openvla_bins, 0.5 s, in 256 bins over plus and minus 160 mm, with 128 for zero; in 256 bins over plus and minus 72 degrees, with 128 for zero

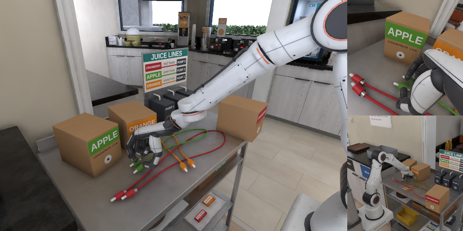R -125 185 717, -24 96 14, -85 -28 44, 11, tips 25 44 154, 25 90 156, 9 62 104, -14 57 93, -30 56 84. Base. Camera 504, 2 -90 -44

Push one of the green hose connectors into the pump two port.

125 144 131 128 127 126 19 128 126 129 128 130 129 128 128 130 128 128 130 129 128 129 128 128 128
